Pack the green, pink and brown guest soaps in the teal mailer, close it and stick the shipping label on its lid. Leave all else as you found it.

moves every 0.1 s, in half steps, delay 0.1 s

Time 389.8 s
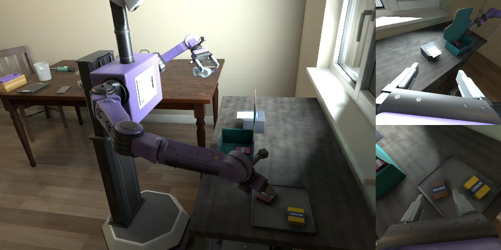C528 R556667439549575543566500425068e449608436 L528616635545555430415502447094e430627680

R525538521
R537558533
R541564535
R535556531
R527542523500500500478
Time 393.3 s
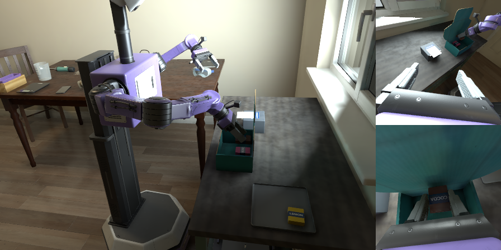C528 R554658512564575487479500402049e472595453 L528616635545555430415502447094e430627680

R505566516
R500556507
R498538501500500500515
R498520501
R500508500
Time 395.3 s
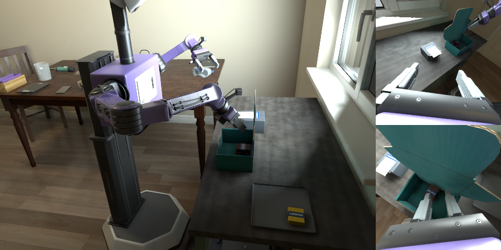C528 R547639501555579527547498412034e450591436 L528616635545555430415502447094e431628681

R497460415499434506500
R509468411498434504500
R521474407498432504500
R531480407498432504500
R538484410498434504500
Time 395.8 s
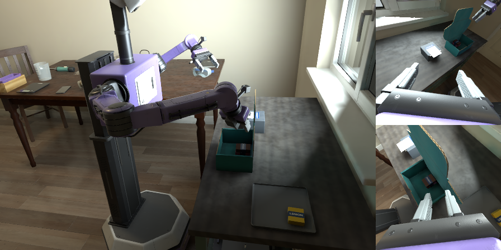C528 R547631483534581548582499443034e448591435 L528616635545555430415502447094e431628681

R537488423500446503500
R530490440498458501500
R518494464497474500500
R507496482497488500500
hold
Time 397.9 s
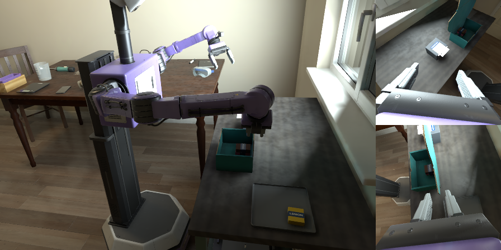C528 R554628467512582556598501479034e465588447 L551613631532572439407513467094e459605690

L591518388511532502500
Re500498500 L582528372507532502500e641480442
L571540360501532504500e636496431
L558550353498534507500e629516422
L544556351494532509500e612526412
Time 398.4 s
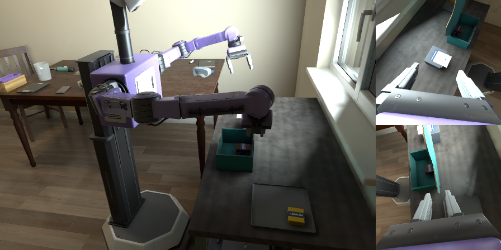C528 R554628467512582556598501479034e465588448 L569617608515578440401512491094e490598680

L530560353493528510500e599532412
L518560360490524510500e582542412
Re502506499 L506560371490522510500e566544418
L498554387490518510500e553546423
L494550405490516510500
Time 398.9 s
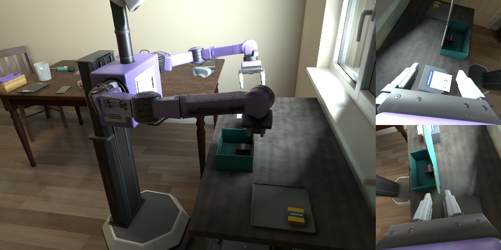C528 R554628467512582556598501479034e465588447 L576629577495575434401505512094e512605662

L493538423492512509500
L492528446492508506500
L493516468495504504500
hold
hold
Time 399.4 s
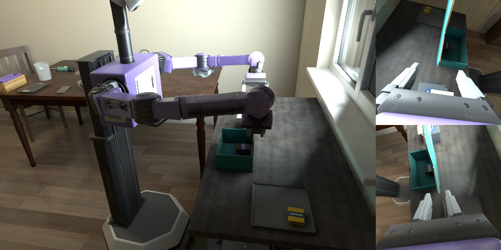C528 R554628467512582556598501479034e465589447 L575637562485571431402499521094e518611651

hold
R501518512 L496514485500500500460
R503534525 L495530469500500500460
R506552535 L489544456500500500460
R507556537 L490548453500500500478
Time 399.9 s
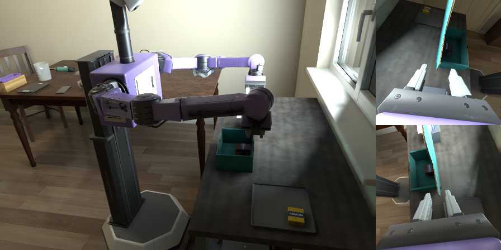C528 R555632470511582556598501479034e465590447 L574640558484570431402499521053e518612650

R508552534 L489544456
R504542529 L491538464
R503524518 L495522476
R500512510 L497512490
hold
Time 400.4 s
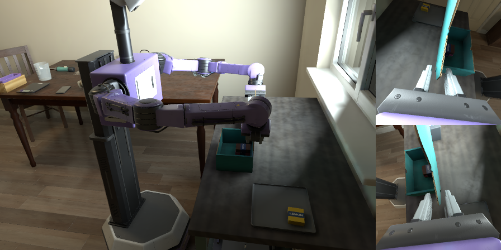C528 R556641476511582556598501479034e466594447 L572648550484571431402499521034e519616646

R500500500500500500466 L500500500500500500466
hold
hold
R500500500
R498500501500502500500 L498500501
R494500502500510500500 L496500501500490500500e492510513
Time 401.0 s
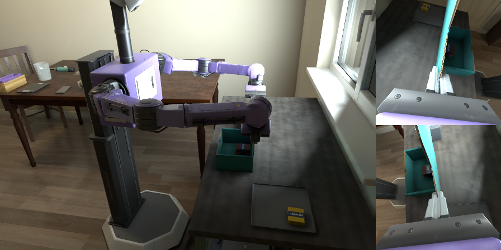C528 R556641476512582556598501479002e466594447 L572648550484571431402499521006e519616645

R490500503500520500500 L491500502500480500500
R486500505500532500500 L484500502500466500500
R483500508500542500500 L481500502500458500500
R482500509500548500500 L478500501500454500500
R480500510501550502500 L479500498500452500500
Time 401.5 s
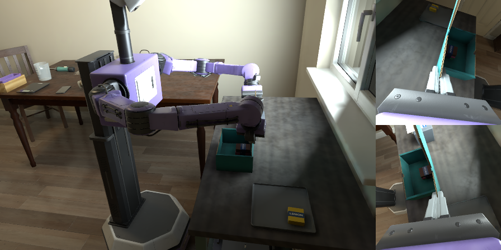C528 R554641476521582553593500463002e459595442 L570648550496571429400499505006e516618651

R483500510501550502500 L479498495500452500500
R484500512501550502500 L479498495503450500500
R485500514501550502500 L480498493503450500500
R485500516501548502500 L480500493502450499500e491502512
R486500518500548503500 L481500492500450500500
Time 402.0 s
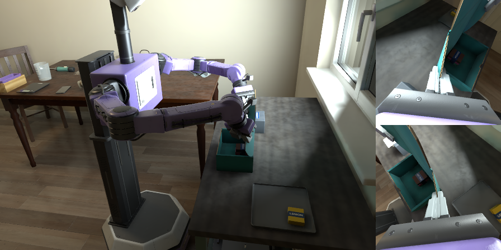C528 R550641479539582542573500432002e448594435 L566648550521571433405499469006e511617659

R487500520500548503500 L483500490500450500500
R489500518501550502500 L485498486500450500500
R490500520500548500500 L485500486500450500500
R492500519500548500500 L485500484500452500500
R493500520500548500500 L486500485500452500500
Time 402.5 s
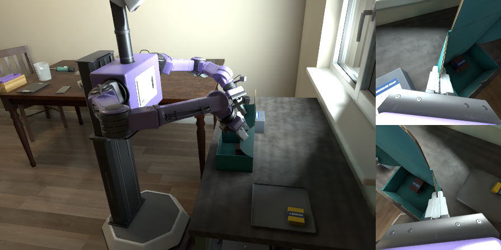C528 R548641482551582525544500410002e443591433 L562648548544571445422500437006e512618658

R495500521501548502500 L487500482500450500500
R497500522501548502510 L488500481500450500500
R498500521501548502500 L490500480500450500500e533504431
R499500523500550500500 L491500482500450500500e532500426
R499502523499550498500 L491500482502450499500e532494422
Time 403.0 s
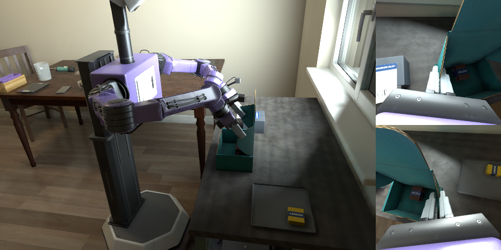C528 R546641486557582506510500400012e447588435 L559648545561571464450499414006e518618648

R499502526498550497500e546486528 L491502482500452497500
R498504524498546494500 L491502482498454494500
R497504522500542490500 L490504483497458490500
R493508520498532484500 L488508487495468484500
R485512516497524480500 L484512492493478478500
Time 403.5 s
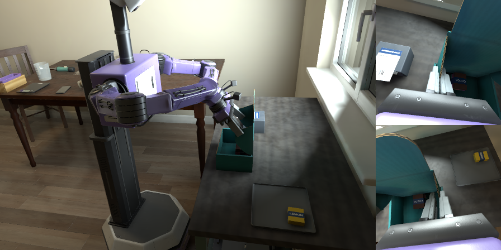C528 R546641491558580485475500403012e455585441 L557649541572568486482499402006e524617632

R475518513498512484500 L482516499492488469500
R468524511503504490500 L478522504491494462500
R467528509507500500500 L478526504492498456500
R469530508508498504500 L479528505492498456500
R473530507508498504500 L482528503492500459500
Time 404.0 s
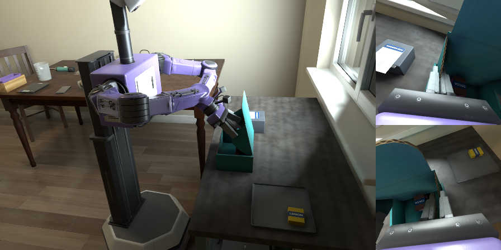C528 R541645494564574480466504406012e455586441 L554652540587548490492496400006e524617627

R479526505505498504500 L485526504492500466500
R485518504504498502500 L491518502496500478500
hold
hold
L500504500
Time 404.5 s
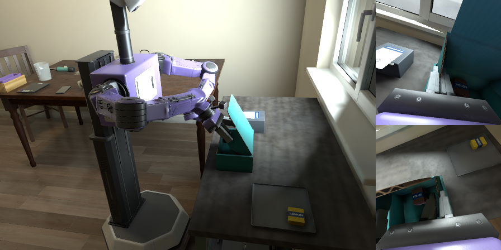C528 R537650495562577484467507406012e454588439 L551656541596526489490493401006e525618623

hold
R500496500 L501504502501502502500
R500472500 L501504504506508501500
R497444500500498500500 L502504509510514500500
R481422504498484501500 L503504510513518498500
R458418511497470502500 L503504510513518498500
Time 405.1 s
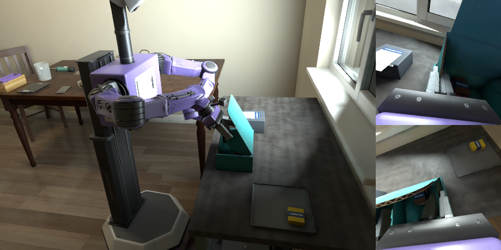C528 R536645495562577484467507406012e453587439 L551656541595526484485495401006e524618625

R438432516495452504500 L503502508509514498500
R428450516495442504540
R440452517495434506540
R460442520495432506540
R488422524495432506528
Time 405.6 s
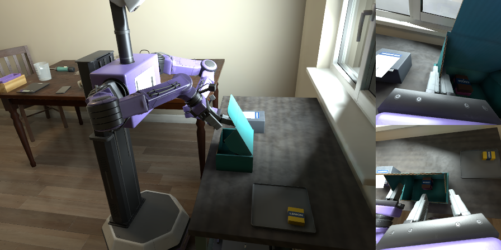C528 R524631498562578505504503400065e437584432 L551656543594526478477500403006e524617631

R510408527495432506500
R533398528494432505500
R547400530494432505500
R558418531494432505500
R566442536495432506500
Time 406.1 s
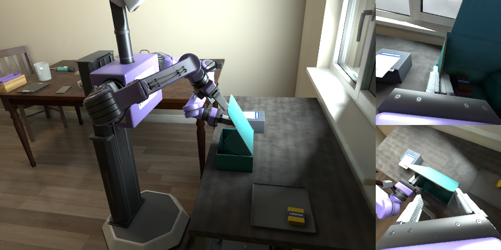C528 R528612504550582529551499414080e436580433 L551656543594526478477500403006e524617631

R573474538495432506500
R580500538495432504500
R586526538495432504500
R587546537494434502500
R577558537495438504500
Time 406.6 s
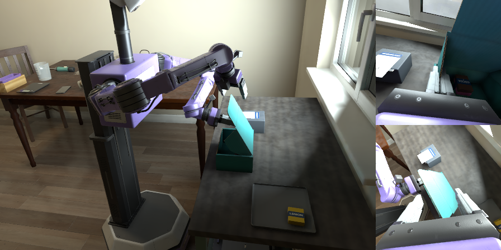C528 R544609512527585545586500449080e455576444 L551656543594526478477500403006e524617631

R557562537494444502500
R515560531496462501500
R477556522
R452556513
R450562507501500502500
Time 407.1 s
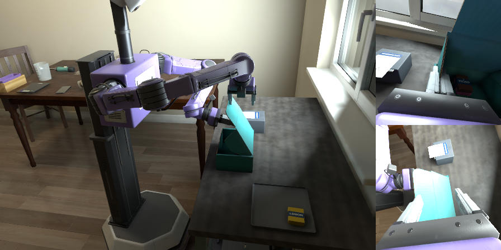C528 R550621519511587549598500478080e470581455 L551656543594525478477500403006e524617631

R464576505502500506500
R481584502501500512500
R503586498
R520582493500500503500
R532566489497500490500
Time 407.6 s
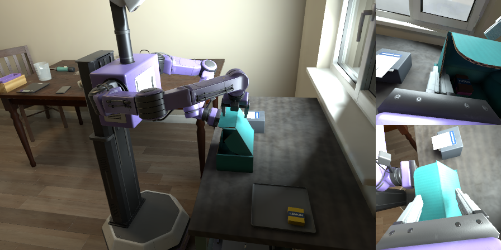C528 R545636520506586550597506478080e468587451 L551657543594526478477500403006e524617631

R534546489495500479485
R520528493495500479500
R503516498496500485471
R488510501498500491500
R487506502498500494500
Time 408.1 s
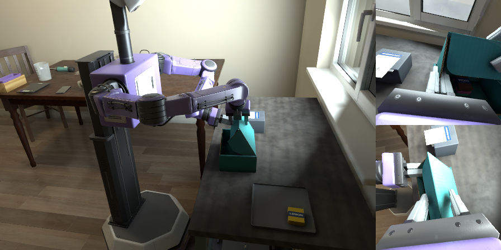C528 R549644519515586548598495478051e469591451 L551656543594526479478500403006e524617631

R487506502498500497497
hold
hold
hold
hold
hold
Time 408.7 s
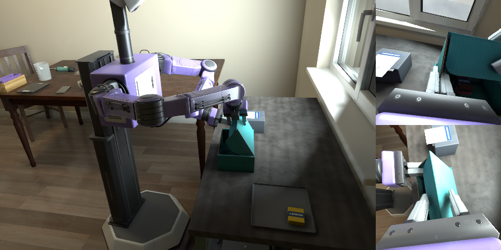C528 R547644519517586547597492478050e467591449 L551657543594526478477500403006e524617631

hold
R500500500500500500500 L500500500
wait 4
L500500500500500500510
hold
hold
hold
L491498502
L469492508
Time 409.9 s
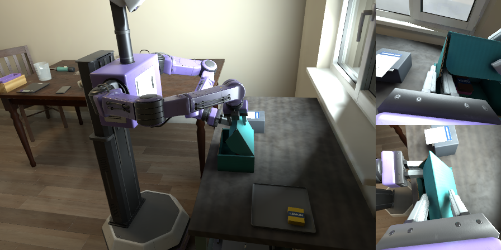C528 R548644519517586547597492478050e467591449 L551657543594526478477500403016e524617631

L438484516502500499514
L407476526504502499500
R497504500500500497500 L396478537513504498500
R493512500496496488500 L412490556530508493500
R487522500495494476500 L440508567549512489500
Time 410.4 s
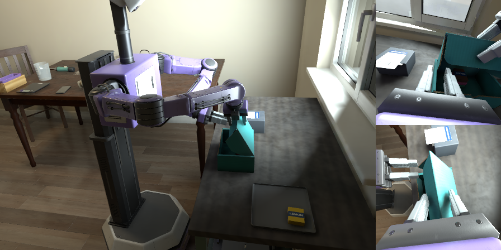C528 R547644519518586547597492478050e467591449 L538653547594526478476503403030e525614629

R480532500492494466500 L472520570561514485500e504458512
R478538501492498459500 L496528565565514484500e500468520
R477542502489500456500 L514530559565514484500
R477542502489500456500 L522530553566516486500
R478542504491500457500 L530530550566516486500
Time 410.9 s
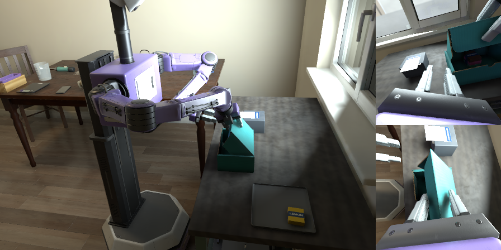C528 R544649519537582544593468482050e459593442 L531657560594525478469543415030e525605631

R482540503493498460500 L533530548566516486500
R484538502493498463500 L536528548565516484500
R487536502492498466503 L537526550564516485500
R490534503495500469500 L541522555565516487500
R492528503497500480497 L546516558565516487500
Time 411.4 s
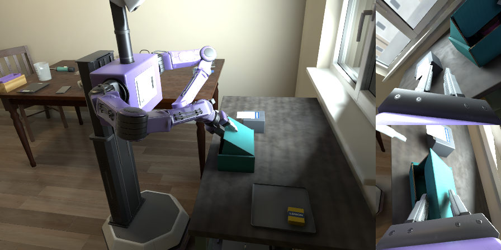C528 R540657520560570539579441485053e453597438 L537663571595525479468580450030e524599637

R494516502502500503500 L552504566566516486500
R494504502505500526500 L553496568561514485500e473450560
R496496501507500542500 L548490564550512487500
R496494501509500548500 L537490550538508491500
R496494501509500548500 L521494529
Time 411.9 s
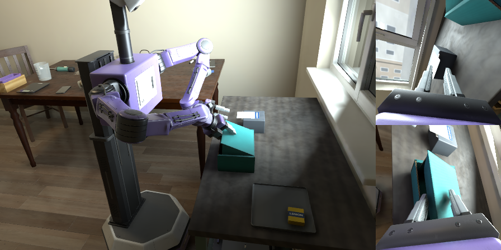C528 R538660520558571540581443484051e453597438 L548664584595524480474596495030e519590648

R494494502510500547512
R491496502510500547500 L501500502503500500500
R485500504510500547522
R481504504509500543500
R478506507506500535503
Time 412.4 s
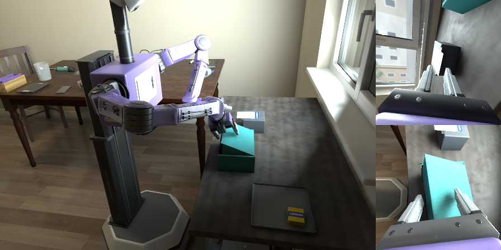C528 R537659520531584545595475482078e459593442 L550663588595525480476597505030e517587651

R479518505505500524500
R484528505
R490534503
R494532502
R496528501
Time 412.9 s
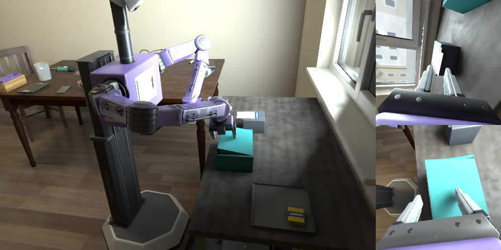C528 R533662521517586548598491481082e461594443 L550663588595525480476597505030e517587651

R497524500
R500518500
hold
hold
hold
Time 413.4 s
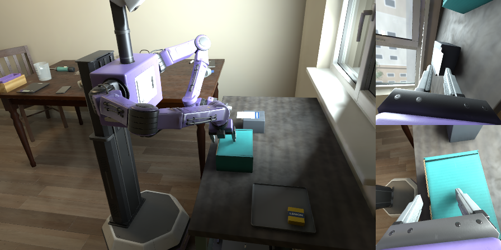C528 R533665521517586548598491481081e461596443 L550663588595525480476597505030e517587651

L518504497
L535508494
L548512491
L552512489
L547512490
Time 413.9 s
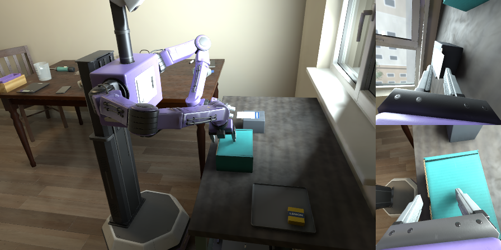C528 R533665521517586548598491481081e462596443 L556664587595525481476597505030e517587651

L538510491
L524506495
hold
hold
L500500500500500500470
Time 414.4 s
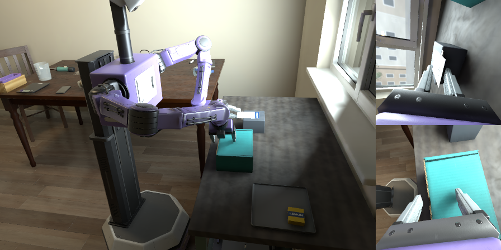C528 R533665521517586548598491481081e462596443 L562666586595525480476597505030e518588649

hold
hold
hold
R500500500 L500498500
R499476498 L506476498
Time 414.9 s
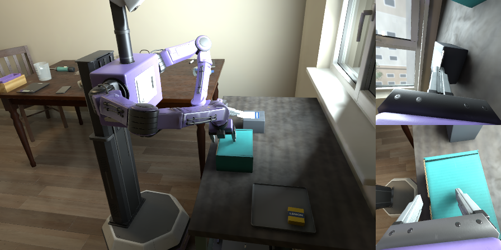C528 R533665521517586548598491481081e462596443 L562665586595524480476597505000e518588649

R504450495500500500460 L513448498
R520434473504500499460 L521414495
R537442450510500500460 L524400489
R554458428516500501471 L512402469
R561474417517500502500 L496418441501500502500
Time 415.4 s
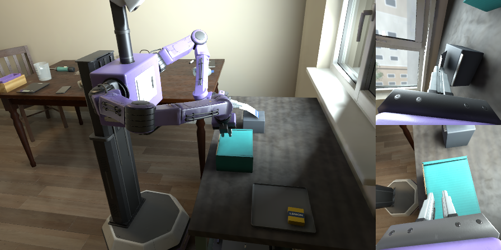C528 R537656517517585551598492481012e460594442 L565652585595525481476597505000e513581655

R563482414518500501500 L473448410501500504500
R561486415517500502500 L457476388502500506500
R552486426516500501500 L445494376502500506500
R543488443513500500500 L442500371500500507500
R525492467 L439502371502500509500
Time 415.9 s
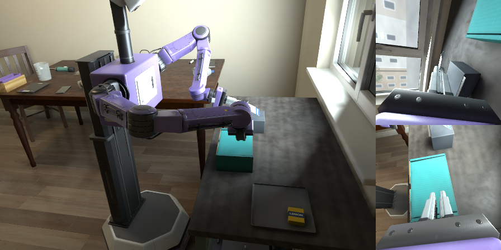C528 R549652499515578561598496480012e461597443 L558643564594528481473596506000e518573640

L439502371502500509500
L439502371502500509500
L439502371500502507500e501520377
L440502373500502507500
L444502377500502507500
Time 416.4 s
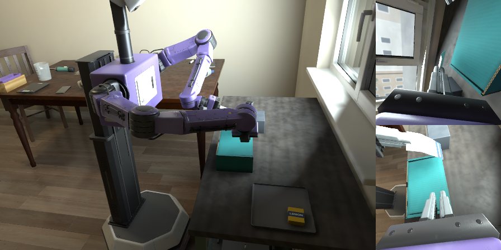C528 R552651496515576563598497480012e462598444 L546644536592534481467594507000e522574611

R500500500 L452500399502500506500
L463500423501500504500
L478500457
L490500480
L499500496
